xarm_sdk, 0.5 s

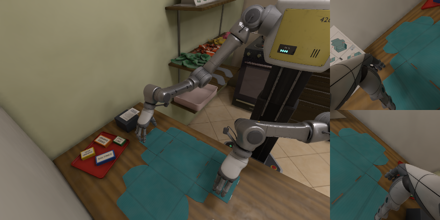R 686 -473 946, -11 -1 -99, 99 9 -11, 104, tips 9 -10 133, 25 112 135, 6 113 135, -11 113 131. L 678 -36 946, -11 1 -99, -99 5 11, 104, tips 9 10 133, 25 -112 135, 6 -113 135, -11 -113 131. Base. Camera 1059 24 1599, -56 -54 -63, -65 75 -7
right.set_servo_cartesian([686.4, -472.7, 945.8, -173.8, 0.0, 95.0])
right.set_gripper_position(850)
right.move_thumb(8.8, -10.0, 133.1)
right.move_index(24.9, 112.3, 134.9)
right.move_middle(6.5, 112.7, 135.3)
right.move_ring(-11.4, 113.2, 131.3)
left.set_servo_cartesian([677.8, -35.8, 946.4, 173.7, 0.1, -92.9])
left.set_gripper_position(850)
left.move_thumb(8.8, 10.0, 133.1)
left.move_index(24.9, -112.4, 134.9)
left.move_middle(6.5, -112.6, 135.3)
left.move_ring(-11.4, -113.2, 131.3)
base.move(0.0, 0.0, 0.0)

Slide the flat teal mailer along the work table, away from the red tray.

right.set_servo_cartesian([685.7, -473.3, 921.0, -173.9, -0.1, 95.0])
right.move_thumb(8.8, -9.9, 133.1)
right.move_index(24.9, 112.2, 134.9)
right.move_middle(6.5, 112.7, 135.4)
right.move_ring(-11.4, 113.0, 131.4)
left.set_servo_cartesian([677.6, -37.8, 921.3, 173.7, 0.1, -92.9])
left.move_thumb(8.8, 9.9, 133.1)
base.move(0.0, 0.1, 0.0)
